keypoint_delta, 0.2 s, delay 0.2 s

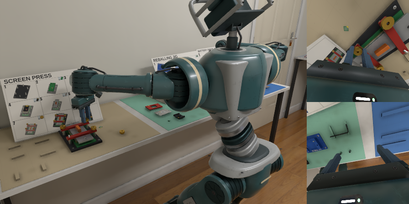R 399 425 1411, 0 100 -1, 82 1 57, 110. L -338 501 1039, 0 100 0, -43 0 -90, 24. Base. Camera 564, -1 37 93, 100 2 0

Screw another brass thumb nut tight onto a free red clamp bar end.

R500500500 L500501500500500537502500464 B500500500
